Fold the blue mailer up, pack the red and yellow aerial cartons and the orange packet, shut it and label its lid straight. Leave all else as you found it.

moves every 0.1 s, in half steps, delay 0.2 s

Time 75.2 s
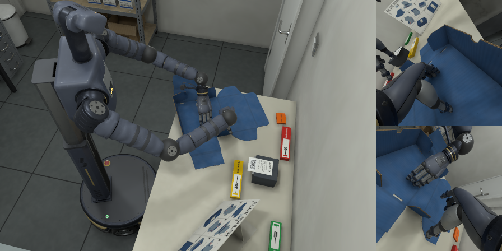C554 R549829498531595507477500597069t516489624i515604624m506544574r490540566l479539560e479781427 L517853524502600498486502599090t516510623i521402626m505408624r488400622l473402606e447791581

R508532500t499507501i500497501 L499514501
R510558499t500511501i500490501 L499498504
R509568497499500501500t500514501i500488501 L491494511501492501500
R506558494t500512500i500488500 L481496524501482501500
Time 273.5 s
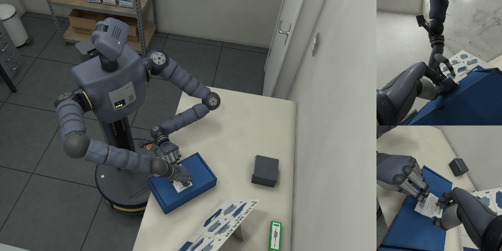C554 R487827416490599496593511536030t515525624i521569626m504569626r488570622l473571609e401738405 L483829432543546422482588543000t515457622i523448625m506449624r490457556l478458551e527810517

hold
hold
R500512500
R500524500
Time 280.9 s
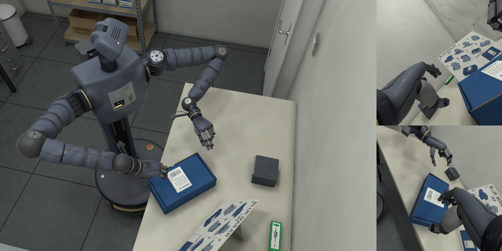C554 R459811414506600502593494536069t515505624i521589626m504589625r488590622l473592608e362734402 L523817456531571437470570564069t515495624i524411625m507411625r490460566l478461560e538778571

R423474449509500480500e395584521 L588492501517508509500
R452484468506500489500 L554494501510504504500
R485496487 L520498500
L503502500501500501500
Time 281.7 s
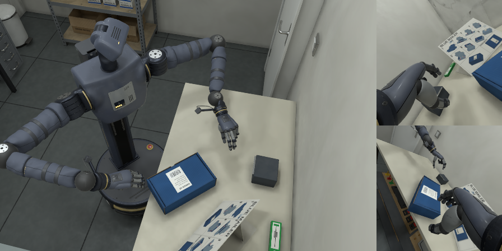C554 R440804401524597509590474535070t515504624i521589626m504589625r488590622l473592608e332755404 L545815457520582447470557576070t515496624i524411625m507411625r490460566l478461560e535771580

hold
R499500501 L499500499
L497498500
hold
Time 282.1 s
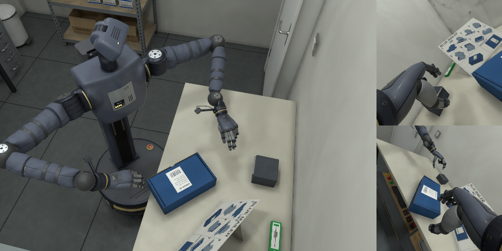C554 R440804401524597509590474535070t515504624i521589626m504589625r488590622l473592608e332755404 L545815457521582447470557576070t515496624i524411625m507411625r490460566l478461560e535771580

R500500500
hold
hold
hold
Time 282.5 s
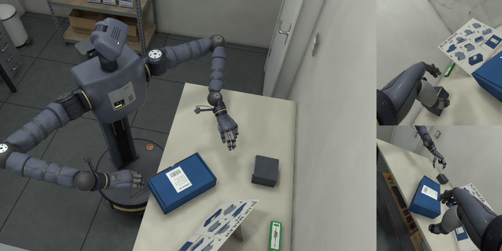C554 R439804401524597509590474535070t515504624i521589626m504589625r488590622l473592608e331755404 L545815457520582447470557576070t515496624i524411625m507411625r490460566l478461560e535771580

L500500500
hold
hold
hold
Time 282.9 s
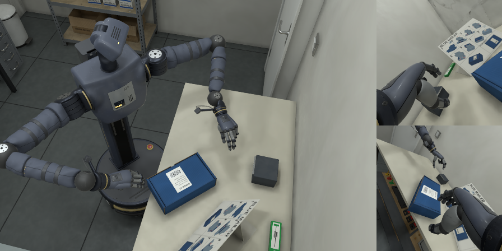C554 R440804401524597509590474535070t515504624i521589626m504589625r488590622l473592608e332755404 L545815457521582447470557576070t515496624i524411625m507411625r490460566l478461560e535771580

hold
hold
hold
hold
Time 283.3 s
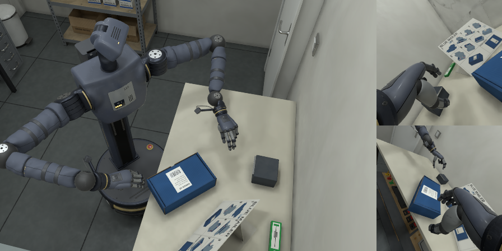C554 R440804401524597509590474535070t515504624i521589626m504589625r488590622l473592608e332755404 L545815457521582447470557576070t515496624i524411625m507411625r490460566l478461560e535771580

done
